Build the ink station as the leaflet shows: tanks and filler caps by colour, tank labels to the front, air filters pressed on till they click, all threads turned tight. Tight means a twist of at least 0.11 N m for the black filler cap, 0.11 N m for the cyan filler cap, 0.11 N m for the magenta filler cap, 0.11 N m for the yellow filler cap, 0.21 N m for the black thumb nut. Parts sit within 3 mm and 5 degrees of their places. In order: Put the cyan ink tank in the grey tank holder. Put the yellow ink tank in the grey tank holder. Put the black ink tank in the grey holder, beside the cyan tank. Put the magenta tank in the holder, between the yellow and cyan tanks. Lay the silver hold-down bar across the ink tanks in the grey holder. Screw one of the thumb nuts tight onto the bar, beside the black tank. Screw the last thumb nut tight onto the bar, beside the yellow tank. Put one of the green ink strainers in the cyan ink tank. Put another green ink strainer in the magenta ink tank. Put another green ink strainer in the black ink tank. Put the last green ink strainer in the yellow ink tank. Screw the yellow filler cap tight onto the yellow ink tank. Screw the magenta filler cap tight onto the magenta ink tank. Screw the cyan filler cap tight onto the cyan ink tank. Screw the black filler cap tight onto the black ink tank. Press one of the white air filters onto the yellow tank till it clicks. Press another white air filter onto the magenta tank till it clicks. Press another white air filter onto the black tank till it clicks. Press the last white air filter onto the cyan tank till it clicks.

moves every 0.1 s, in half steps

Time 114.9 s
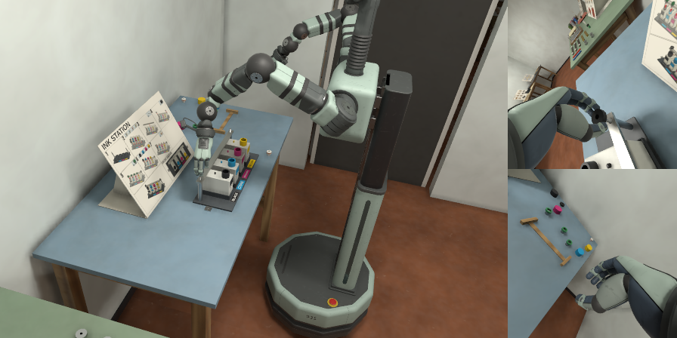C536 R523710723500600500404500527031t512518604i518560605m503561605r489561602e609631728 L466722551501600499501501600020t513477604i520443605m505445605r491464546e512629564

L503510497
L503516497
L503520497
L501520497t501487496
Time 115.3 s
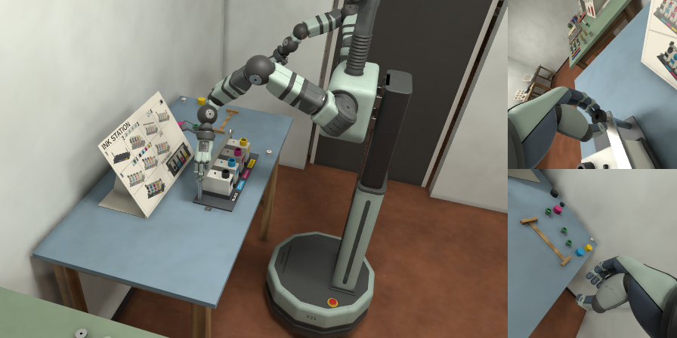C536 R523710723500600500404500527031t512518604i518560605m503561605r489561602e609631728 L467726551501600499501501600020t512477604i520443605m505445605r491464546e511631563

L501516497
L501510497
L502504499t501488497i499507499m500506498
Lt501487497
